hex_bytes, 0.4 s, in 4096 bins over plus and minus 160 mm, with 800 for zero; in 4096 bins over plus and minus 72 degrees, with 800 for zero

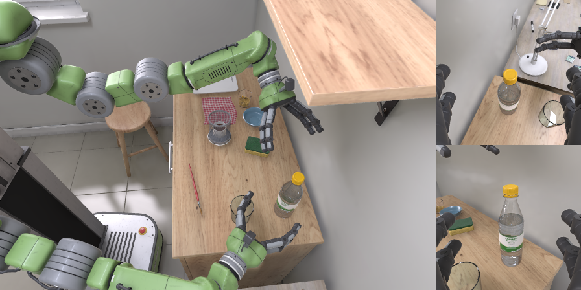R 132 648 264, 62 13 77, 78 0 -62, 120, tips 18 -68 146, 18 68 147, -18 68 147, -18 -68 146. L 192 546 434, 34 53 -78, -92 0 -40, 126, tips 18 74 147, 18 -74 147, -18 -74 147, -18 74 147. Camera 852, 0 80 60, 100 0 0

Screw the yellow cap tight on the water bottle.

82B7F47C88008008000C88008008008008008008008008008008008007FE7FC803800800800000800800800800800800800800800800800800
